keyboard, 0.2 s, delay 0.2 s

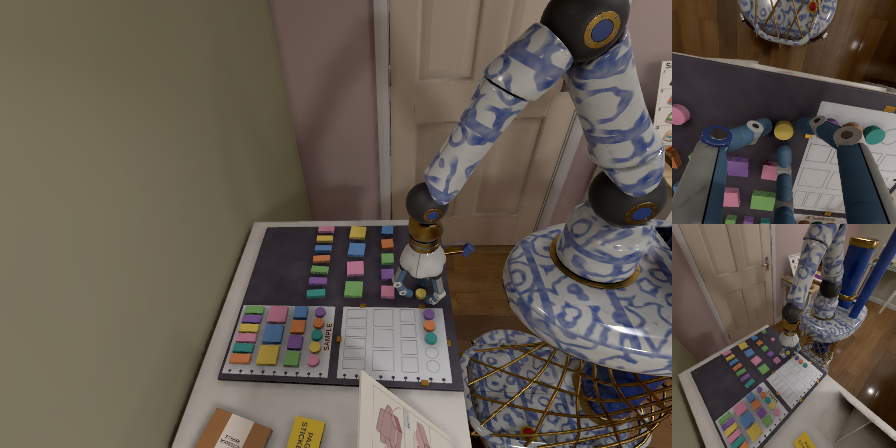R 113 690 512, 0 100 0, -43 0 -90, 33, tips 0 -24 146, 21 12 146, -21 12 146. Base. Camera 715, -7 68 73, 99 11 0

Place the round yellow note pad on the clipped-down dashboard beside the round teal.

> x14 thumb 0 3 0 index -3 -2 0 middle 3 -1 0
